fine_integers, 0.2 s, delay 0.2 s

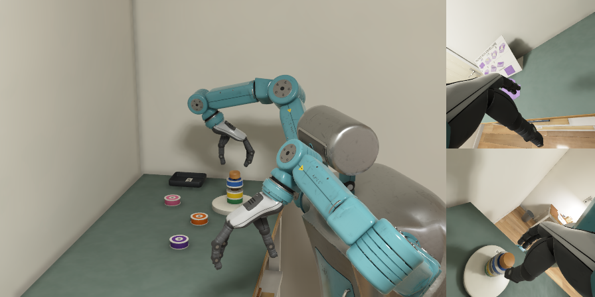R 247 -581 158, 0 0 -100, -90 44 0, 60, tips 15 10 125, 21 84 126, 4 85 125. L 453 149 205, 0 0 -100, -100 0 0, 96, tips 15 12 123, 21 -106 124, 4 -106 125. Base. Camera 807 1217 773, -27 -92 -29, -96 28 -1
24715,-58077,15772,16645,-26637,58,5980,1522,964,12459,2108,8427,12552,416,8462,12515,45346,14932,20484,-22212,22216,-4,9600,1521,1199,12309,2116,-10568,12423,410,-10622,12529,0,0,0

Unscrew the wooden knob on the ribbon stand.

24656,-58125,15772,14955,-27607,79,6013,1536,951,12458,2106,8468,12571,416,8546,12533,45347,14958,20468,-22218,22218,1,9600,1521,1199,12310,2116,-10568,12423,409,-10622,12529,3,12,3
